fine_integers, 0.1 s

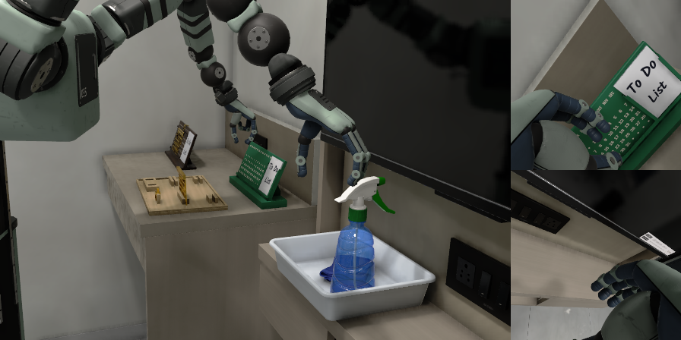R 538 -322 299, -1 1 -100, 93 -36 -1, 61, tips 13 3 105, 17 76 105, 3 76 105, -11 76 102. L 421 528 167, -8 -5 -100, -95 -28 9, 20, tips 12 -23 104, 20 -55 105, 6 -56 106, -8 -34 55. Base. Camera 415 -1110 507, 3 97 -25, 100 -2 2
53781,-32154,29920,-25764,-17698,8,6084,1264,264,10460,1734,7597,10484,314,7620,10519,-1081,7626,10208,42093,52832,16711,24475,-18248,-552,2026,1247,-2268,10405,2021,-5538,10529,563,-5571,10554,-814,-3417,5538,0,0,0

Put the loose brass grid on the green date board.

53799,-32129,29927,-25753,-17695,-2,6097,1315,255,10425,1772,7681,10499,330,7645,10522,-1082,7630,10204,36530,50401,16532,24999,-18642,109,2064,1238,-2247,10407,2019,-5544,10528,560,-5577,10551,-816,-3416,5548,-8,8,-2
